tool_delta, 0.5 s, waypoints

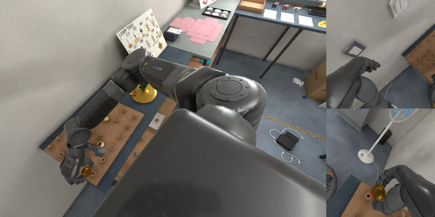R -319 610 80, 0 100 1, -46 0 -89, 36, tips 15 20 124, 24 70 125, 6 71 125, -10 41 56, -22 41 51. L -509 158 -8, 21 97 -15, 79 -26 -56, 96, tips 15 12 123, 21 -106 124, 4 -106 125, -13 -107 122, -28 -104 102. Base. Head -55 57. Camera 699, 0 84 54, 100 0 0

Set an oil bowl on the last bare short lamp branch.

R490452454500500506485t501514498i499494499m500493498r500502499l500500500 L500500500 B500500500
